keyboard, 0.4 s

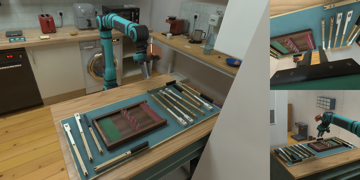R 88 438 821, 24 90 -37, 83 0 55, 24. Camera 1520, 2 55 83, 100 -4 0

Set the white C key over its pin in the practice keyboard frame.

> d55 f69 s21 k3 e2 l2
